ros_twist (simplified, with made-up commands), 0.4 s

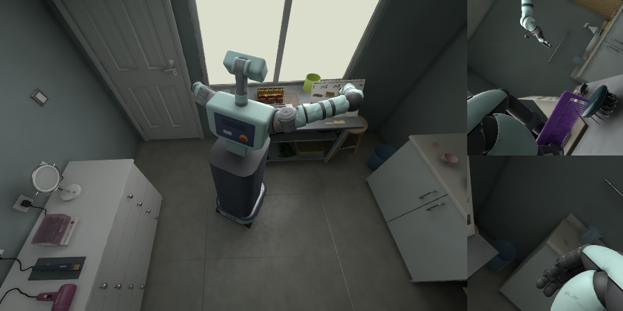R 545 -555 1070, 12 0 -99, 48 -87 6, 30, tips 13 18 104, 17 60 105, 4 61 105. L 429 224 831, 39 -54 -75, -19 75 -63, 0, tips 13 -32 104, 18 -42 105, 3 -42 106. Base. Camera -684 -330 1996, 49 28 -82, 45 -89 -4

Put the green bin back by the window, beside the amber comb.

right_twist: {linear: {x: 0.000, y: 0.000, z: 0.000}, angular: {x: 0.00, y: 0.00, z: 0.00}}
right_gripper: {position: 0.030}
right_thumb: {thumb_x: 0.000, thumb_y: 0.000, thumb_z: 0.000}
right_index: {index_x: 0.000, index_y: 0.000, index_z: 0.000}
right_middle: {middle_x: 0.000, middle_y: 0.000, middle_z: 0.000}
left_twist: {linear: {x: 0.001, y: -0.004, z: -0.093}, angular: {x: 0.09, y: -0.12, z: 0.02}}
left_gripper: {position: 0.000}
left_thumb: {thumb_x: 0.000, thumb_y: 0.000, thumb_z: 0.000}
left_index: {index_x: 0.000, index_y: 0.000, index_z: 0.000}
left_middle: {middle_x: 0.000, middle_y: 0.000, middle_z: 0.000}
cmd_vel: {linear: {x: 0.000, y: 0.000}, angular: {z: 0.000}}
